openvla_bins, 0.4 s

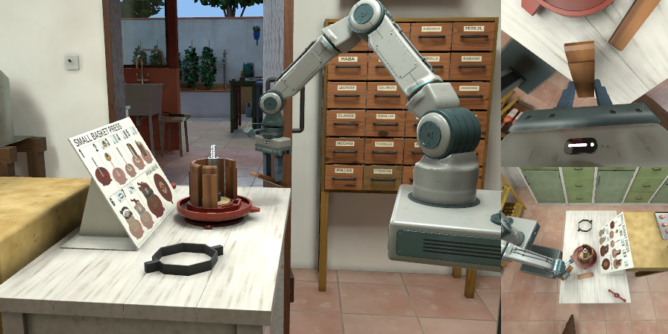R 68 26 1630, 1 97 25, -64 -18 74, 37. Base. Camera 456, 0 -98 -21

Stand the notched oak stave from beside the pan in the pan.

121 121 100 105 158 172 62 128 128 128
